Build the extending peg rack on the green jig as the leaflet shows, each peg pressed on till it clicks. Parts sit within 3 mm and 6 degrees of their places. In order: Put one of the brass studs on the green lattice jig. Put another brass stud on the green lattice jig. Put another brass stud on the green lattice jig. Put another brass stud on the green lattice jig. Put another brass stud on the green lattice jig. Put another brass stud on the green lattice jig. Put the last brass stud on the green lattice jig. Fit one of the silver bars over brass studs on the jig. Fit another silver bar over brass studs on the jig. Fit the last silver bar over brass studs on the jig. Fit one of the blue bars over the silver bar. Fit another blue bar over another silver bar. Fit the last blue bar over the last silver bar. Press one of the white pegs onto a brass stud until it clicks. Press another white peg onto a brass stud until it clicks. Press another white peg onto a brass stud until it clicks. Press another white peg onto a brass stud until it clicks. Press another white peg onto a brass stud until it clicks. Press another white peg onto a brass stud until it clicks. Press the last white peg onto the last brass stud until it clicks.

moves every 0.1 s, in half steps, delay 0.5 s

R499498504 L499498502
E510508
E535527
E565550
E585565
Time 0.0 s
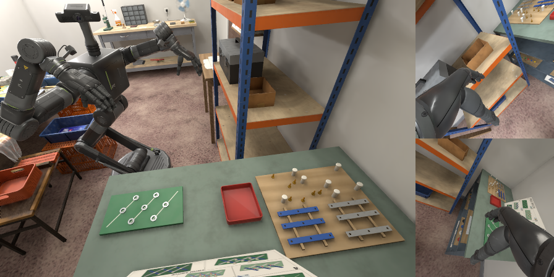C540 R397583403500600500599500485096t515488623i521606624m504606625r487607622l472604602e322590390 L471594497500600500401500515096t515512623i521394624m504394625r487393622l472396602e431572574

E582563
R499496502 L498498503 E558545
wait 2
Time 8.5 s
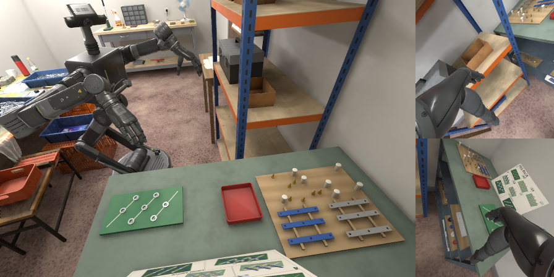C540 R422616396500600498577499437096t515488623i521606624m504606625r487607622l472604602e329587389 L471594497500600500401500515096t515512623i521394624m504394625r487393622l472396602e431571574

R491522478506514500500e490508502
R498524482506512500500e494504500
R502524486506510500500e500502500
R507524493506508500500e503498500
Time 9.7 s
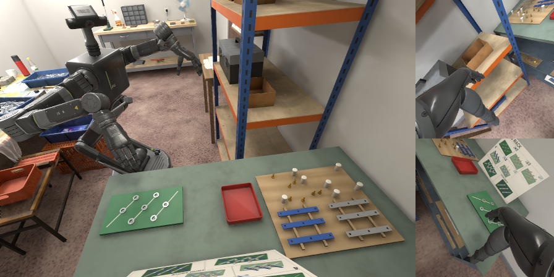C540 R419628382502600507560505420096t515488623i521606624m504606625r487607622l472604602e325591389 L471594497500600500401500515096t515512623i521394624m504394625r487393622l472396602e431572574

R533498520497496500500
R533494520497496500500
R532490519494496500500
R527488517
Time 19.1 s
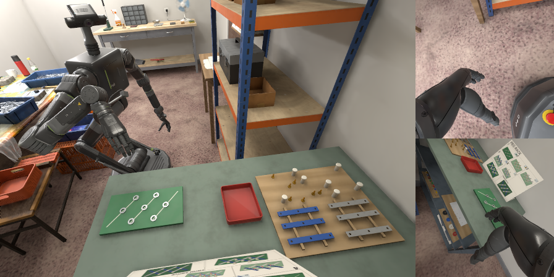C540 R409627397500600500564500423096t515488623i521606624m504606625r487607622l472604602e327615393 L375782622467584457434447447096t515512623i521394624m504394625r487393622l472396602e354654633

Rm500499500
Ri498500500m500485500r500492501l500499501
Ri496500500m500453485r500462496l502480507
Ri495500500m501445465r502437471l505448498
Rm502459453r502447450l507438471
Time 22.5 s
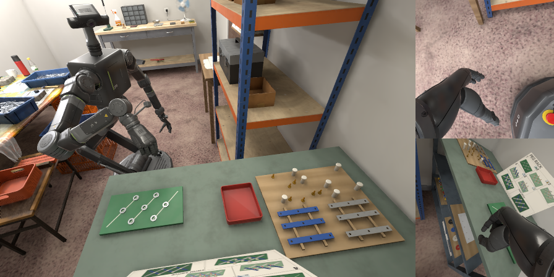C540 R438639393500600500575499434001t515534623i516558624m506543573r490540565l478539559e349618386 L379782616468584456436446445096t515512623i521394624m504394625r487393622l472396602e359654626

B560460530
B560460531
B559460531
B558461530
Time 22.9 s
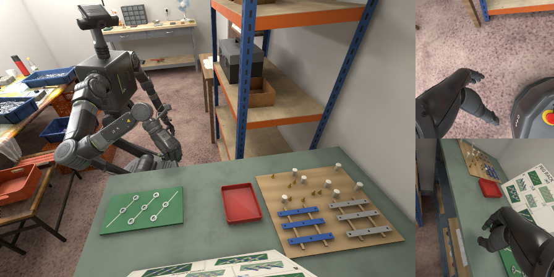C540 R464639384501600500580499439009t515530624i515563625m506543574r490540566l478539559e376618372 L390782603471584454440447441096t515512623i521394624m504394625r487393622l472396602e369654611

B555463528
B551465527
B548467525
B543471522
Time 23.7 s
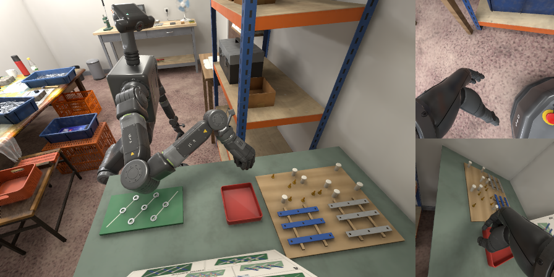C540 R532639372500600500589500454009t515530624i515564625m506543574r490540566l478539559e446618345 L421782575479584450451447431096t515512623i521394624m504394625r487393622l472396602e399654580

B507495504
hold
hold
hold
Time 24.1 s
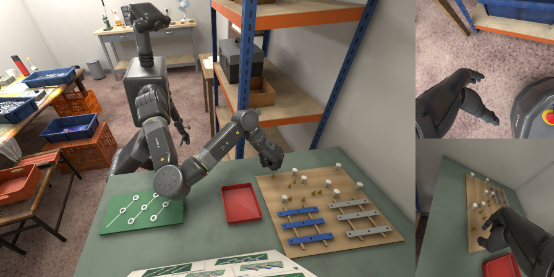C540 R555639371500600500591500459009t515530624i515564625m506543574r490540566l478539559e470618338 L433782567482584448455446429096t515512623i521394624m504394625r487393622l472396602e410654570

hold
hold
R500522500
R496544502
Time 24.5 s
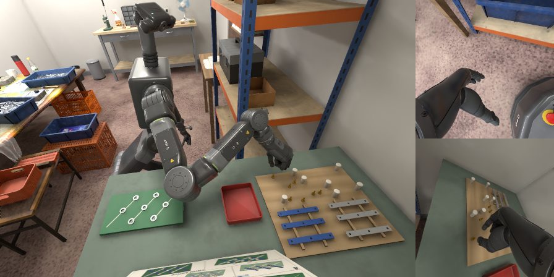C540 R560639371500600500592500461009t515530624i515564625m506543574r490540566l478539559e477618337 L435782565483584448456446428096t515512623i521394624m504394625r487393622l472396602e413654568

R495554503
R498548501
R500538500
R503530501
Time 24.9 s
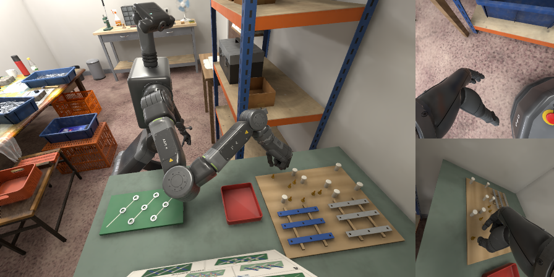C540 R560639371500600500592500460009t515530624i515564625m506543574r490540566l478539559e477618337 L435782565483584448456447428096t515512623i521394624m504394625r487393622l472396602e413654568

R501516502
hold
hold
hold
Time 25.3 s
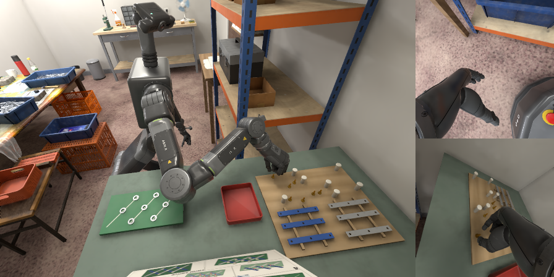C540 R559647371500600500592500461009t515530624i515564625m506543574r490540566l478539559e473620337 L435782565483584448456447428096t515512623i521394624m504394625r487393622l472396602e413654568

R502500499
hold
hold
R500500500
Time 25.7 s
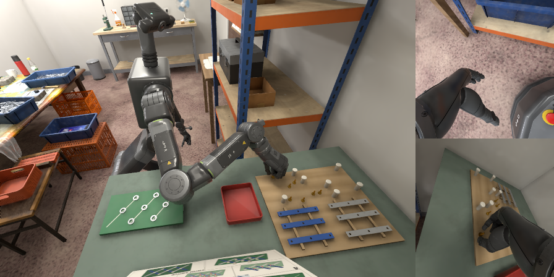C540 R559651371501600500592499460009t515530624i515564625m506543574r490540566l478539559e472622337 L435782565483584448456447428096t515512623i521394624m504394625r487393622l472396602e413654568

hold
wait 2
Rt500505500i500496500
hold
Rt500505500
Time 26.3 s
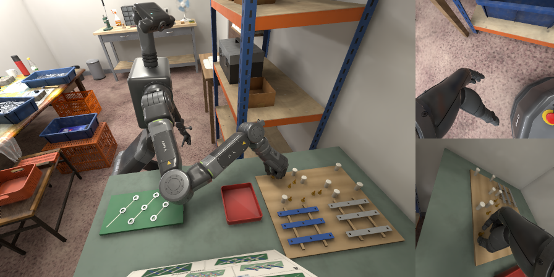C540 R559652370500600500592500460009t515530624i515564625m506543574r490540566l478539559e472622337 L435782565483584448456447428096t515512623i521394624m504394625r487393622l472396602e413654568

Rt500504500i500496500
Rt500504500i500496500
Rt500504500i500496500
Rt500504500i500496500
Rt500504500i501496500
Rt500501499i500499499
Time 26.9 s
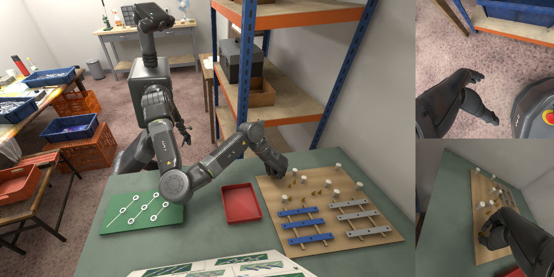C540 R559652370500600500592500460003t515534624i516560625m506543574r490540566l478539559e472622337 L435782565483584448456447428096t515512623i521394624m504394625r487393622l472396602e413654568

Rm500500499r500500499l501500499
R503496501
R503490501
R501484502i500499500m500500499
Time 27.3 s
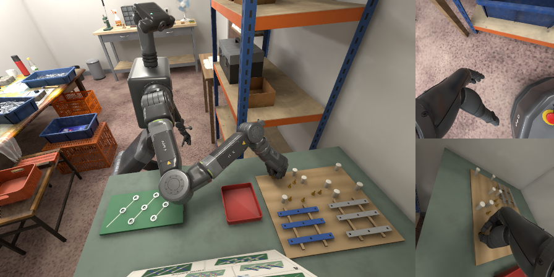C540 R559652370500600500592500460000t515538624i516556626m506543574r490540566l478539559e472622337 L435782565483584448456447428096t515512623i521394624m504394625r487393622l472396602e413654568

R501478502
R504466503500498500500r500500499
R505448506500496500500
R510446515501492502500
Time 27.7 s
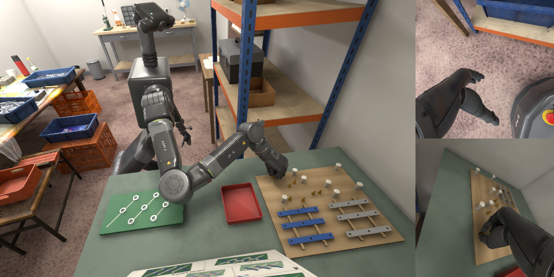C540 R559651370500600500592500460000t515538624i516556625m506543573r490540565l479539559e472622337 L435782565483584448456447428096t515512623i521394624m504394625r487393622l472396602e413654568

R520454530501490502500
R521474532501490502500
R515488521
hold
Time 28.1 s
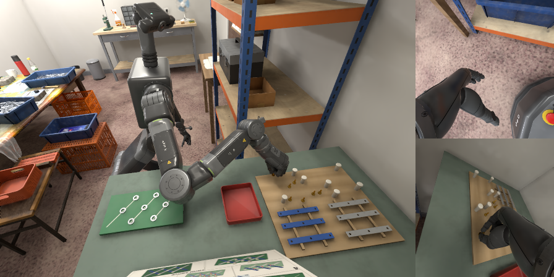C540 R559648371500600500592500460000t515538624i516556625m506543573r490540565l479539559e473620337 L435782565483584448456447428096t515512623i521394624m504394625r487393622l472396602e413654568

hold
R500498500
Rt501501500 B499500499
B494502493
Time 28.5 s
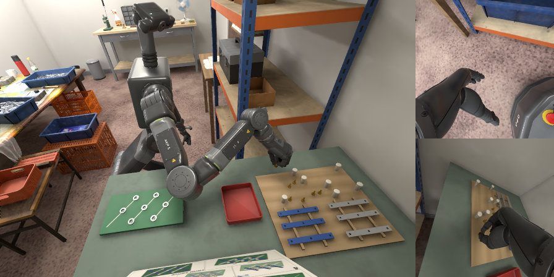C540 R561640374500600500594500465000t515538624i516556625m506543572r490540564l479539558e480619339 L435782565483584448456447428096t515512623i521394624m504394625r487393622l472396602e413654568

B483505480
Rt500501500 B470510466
R490492503499500498500 B458514453
B449517442
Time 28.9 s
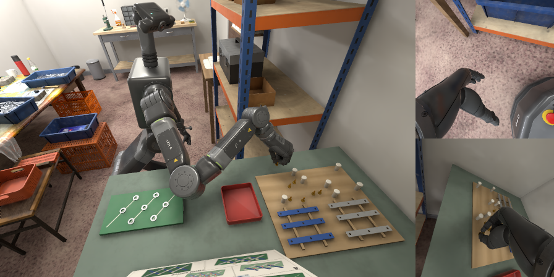C540 R562639376500600500594500467000t515538624i516556625m506543572r490540564l479539558e481620340 L435782565483584448456447428096t515512623i521394624m504394625r487393622l472396602e413654568

R495496503 B443520434
B440522430
B441522431
B443520434
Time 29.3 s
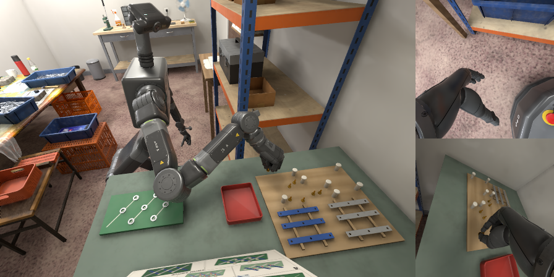C540 R548639368499600501592501460000t515538624i516556625m506543572r490540564l479539558e467620338 L434782566479584449451446431096t515512623i521394624m504394625r487393622l472396602e411654570

L501500501 B449518440
B456515448
R506500500 B467511461
B478507475
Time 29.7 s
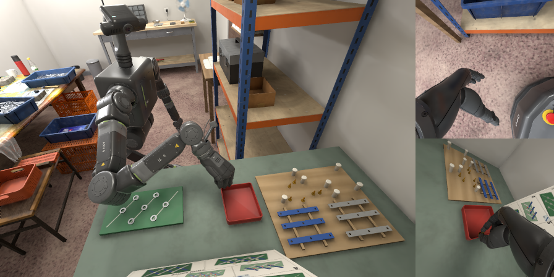C540 R502639352500600500583500444000t515538624i516556625m506543572r490540564l479539558e421620337 L428782567471584454439447442096t515512623i521394624m504394625r487393622l472396602e407654575

B490503489
hold
hold
hold
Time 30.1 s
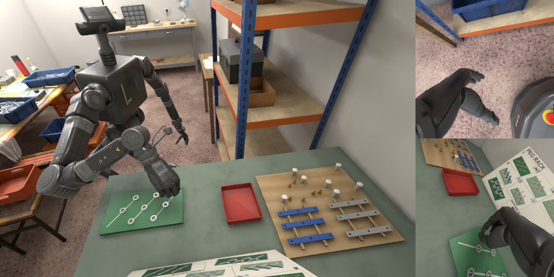C540 R464638345500600500573500432000t515538624i516556625m506543572r490540564l479539558e376620345 L424782570464584459431447451096t515512623i521394624m504394625r487393622l472396602e405654581

hold
hold
hold
hold
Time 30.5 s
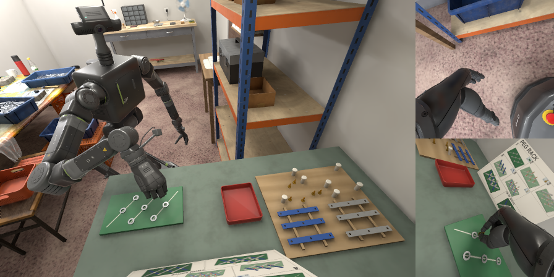C540 R454639344500600500570500429000t515538624i516556625m506543572r490540564l479539558e365620348 L424782570462584461429446455096t515512623i521394624m504394625r487393622l472396602e405654583

hold
R505518494
R507534490
R507544490
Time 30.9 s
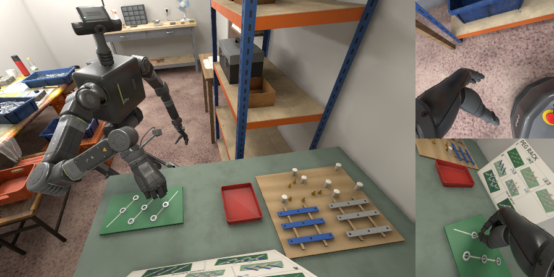C540 R454639344500600500570500429000t515538624i516556625m506543572r490540564l479539558e365620348 L424782571462584461429447455096t515512623i521394624m504394625r487393622l472396602e405654583

R504540495
R503532500
R502524501
R502512501
hold
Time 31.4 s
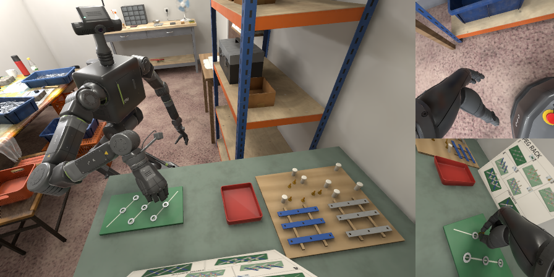C540 R455643343500600500570500429000t515538624i516556625m506543572r490540564l479539558e364621348 L424782571462584461429447455096t515512623i521394624m504394625r487393622l472396602e405654583

hold
hold
R503502500
R501504498
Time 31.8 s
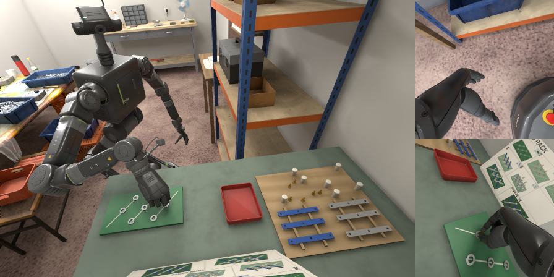C540 R455649343500600500570500429000t515538624i516556625m506543572r490540564l479539558e363623349 L424782570462584461429447455096t515512623i521394624m504394625r487393622l472396602e405654583

R501506498
R501504498
R502504501
R502506501
hold
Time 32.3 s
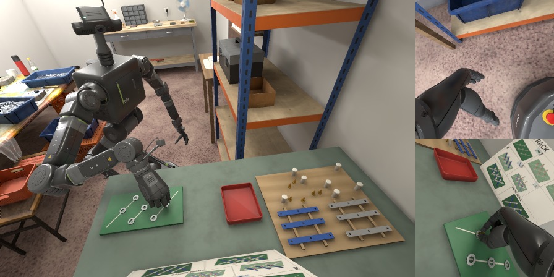C540 R455649343500600500570500429000t515538624i516556625m506543572r490540564l479539558e363623349 L424782571462584461429447455096t515512623i521394624m504394625r487393622l472396602e405654583

hold
hold
hold
Rt500501500i500499500
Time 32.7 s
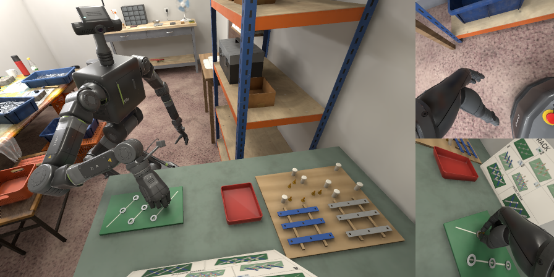C540 R455650343500600500570500429000t515538624i516556625m506543572r490540564l479539558e362623349 L424782570462584461429447455096t515512623i521394624m504394625r487393622l472396602e405654583

Rt500499500i500501500
Rt500498500i500502500
Rt500497500i500503500
Rt500496500i499504500
Rt500494500i499506500m500500501r500500501l500500501
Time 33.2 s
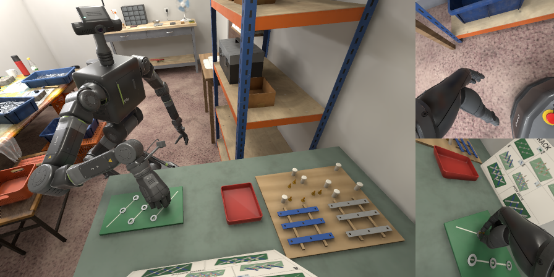C540 R455651343500600500570500429000t515538624i516556625m506543572r490540564l479539558e362623350 L424782570462584461429447455096t515512623i521394624m504394625r487393622l472396602e405654583

Rt500495500
Rm500500501r500500501
Rm500500501r500500501
R502496501t500499500
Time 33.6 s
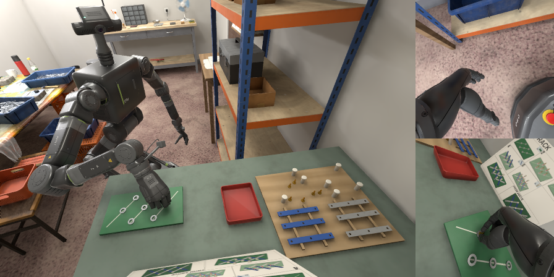C540 R455651343500600500570500429000t515536624i516558625m506543572r490540564l479539558e362623350 L424782570462584461429447455096t515512623i521394624m504394625r487393622l472396602e405654583

R502476501
R502456501
R501440498
R501442498
R501460498
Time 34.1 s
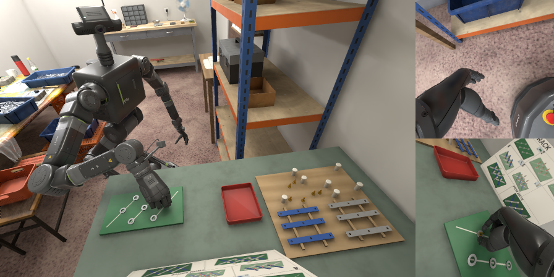C540 R455651343500600500570500429008t515531624i515563625m506544574r490540565l479539559e362623350 L424782571462584461429447455096t515512623i521394624m504394625r487393622l472396602e405654583

R502482501
hold
hold
hold
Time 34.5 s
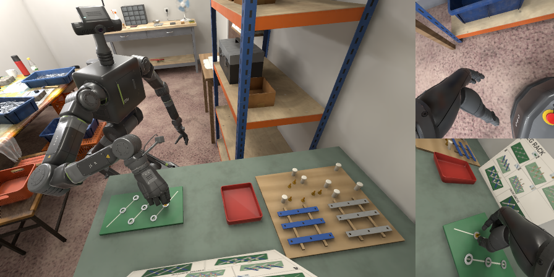C540 R455644343500600500570500429009t515530624i515563625m506544574r490540566l479539559e364622349 L424782570462584461429447455096t515512623i521394624m504394625r487393622l472396602e405654583

R513500480500508500500
R526498459500516500500
R540498437500524500500
R547500428500528500500
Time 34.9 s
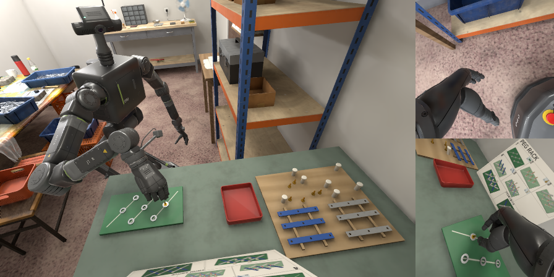C540 R455639343500600500570500429009t515530624i515563625m506544574r490540566l479539559e365620348 L424782571462584461429447455096t515512623i521394624m504394625r487393622l472396602e405654583

R549500424500530500500
R547500428500528500500
R540498437498524499500
R532498451497520500500
R518498469
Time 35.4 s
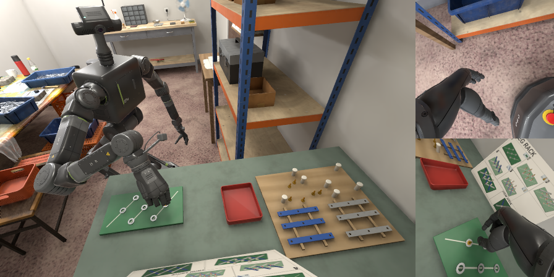C540 R458639336500600500563500423009t515530624i515563625m506544574r490540566l479539559e371621349 L424782571462584461429447455096t515512623i521394624m504394625r487393622l472396602e405654583

hold
R501498498498502499500
hold
hold
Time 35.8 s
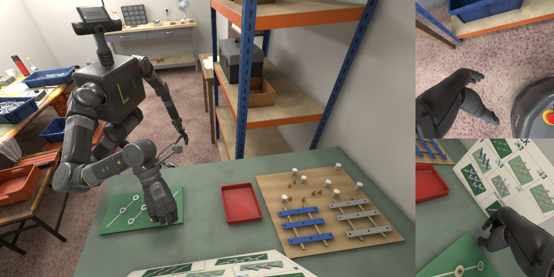C540 R467639323500600501549501413009t515530624i515563625m506544574r490540566l479539559e383622351 L424782570462584461429447455096t515512623i521394624m504394625r487393622l472396602e405654583

hold
B503499504
R500500500 B510496515
B521492530
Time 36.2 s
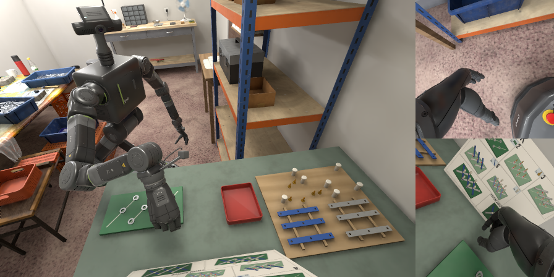C540 R469639319500600500544500410009t515530624i515563625m506544574r490540566l479539559e387622351 L424782570462584461429447455096t515512623i521394624m504394625r487393622l472396602e405654583

B532488546
B540485559
B546483567
B550482573
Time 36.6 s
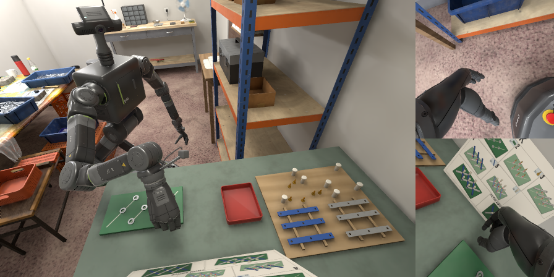C540 R470639319500600500544500410009t515530624i515563625m506544574r490540566l479539559e388622351 L424782570462584461429447454096t515512623i521394624m504394625r487393622l472396602e405654583

B551482573
B549483571
B542485562
B535487551
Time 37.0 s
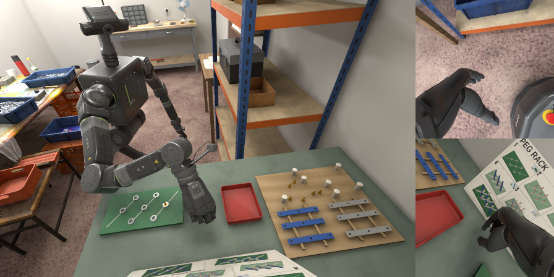C540 R499639325500600500554500416009t515530624i515563625m506544574r490540566l479539559e413622347 L423782569467584456435446446096t515512623i521394624m504394625r487393622l472396602e403654579

B525490536
B514495520
hold
hold
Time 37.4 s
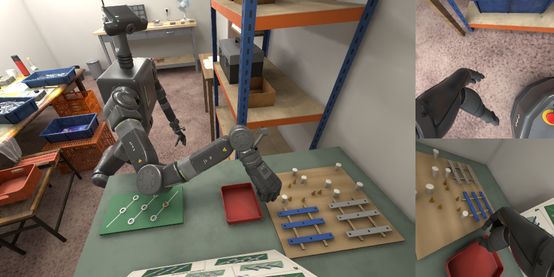C540 R542639340500600500569500427009t515530624i515563625m506544574r490540566l479539559e458622346 L422782566476584451446447435096t515512623i521394624m504394625r487393622l472396602e400654571

hold
hold
hold
hold
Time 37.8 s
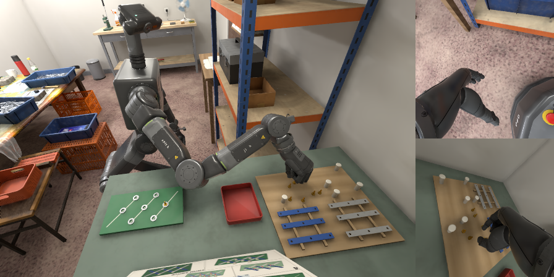C540 R573640356499600500578501438009t515530624i515563625m506544574r490540566l479539559e483622350 L422782564482584448455446428096t515512623i521394624m504394625r487393622l472396602e399654567

hold
hold
R500520509
R501542515500498500500
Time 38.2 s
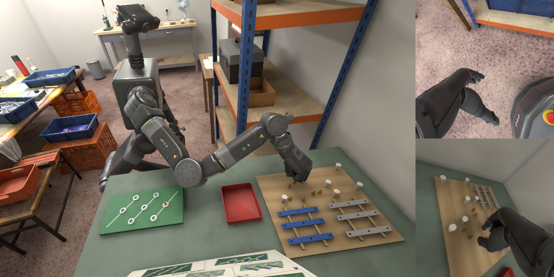C540 R571639357500600500578500437009t515530624i515563625m506544574r490540566l479539559e483622350 L421782564483584448455447428096t515512623i521394624m504394625r487393622l472396602e399654567

R501554515
R502548508
R502538504
R501530502
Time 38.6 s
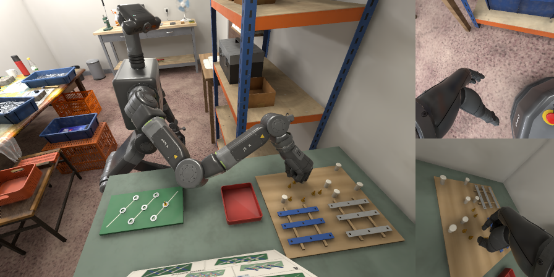C540 R571639356500600500578500437009t515530624i515563625m506544574r490540566l479539559e483622350 L422782564483584448455447428096t515512623i521394624m504394625r487393622l472396602e399654567

R500516500
hold
hold
hold
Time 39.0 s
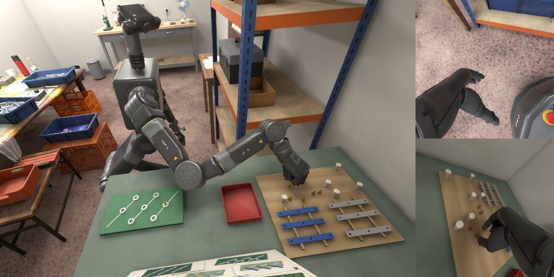C540 R572647359500600500579500438009t515530624i515563625m506544574r490540566l479539559e481625351 L422782564483584448455447428096t515512623i521394624m504394625r487393622l472396602e399654567

Rt500505500i500496500
hold
Rt500505500i500495500
Rt500504500i501495500
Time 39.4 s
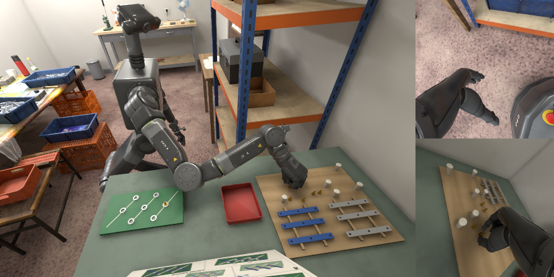C540 R572651359500600500579500438009t515530624i515563625m506544574r490540566l479539559e480627351 L422782564483584448455447428096t515512623i521394624m504394625r487393622l472396602e399654567

Rt500504500i501495500
Rt500504500i501495500
Rt500504500i500495500
hold
Ri500498499m500500499
Rt500502499i501497499r500500499l500500499
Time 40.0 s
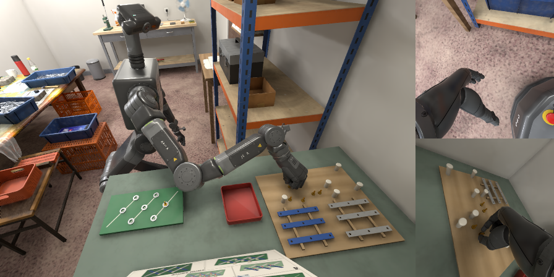C540 R572651359500600500579500438000t515535624i516558625m506544574r490540566l479539559e480627351 L422782564483584448455447428096t515512623i521394624m504394625r487393622l472396602e399654567

R500496500
R500490500i500498500m500500499
R500482500t500502500r500500499
R501476502m500500499
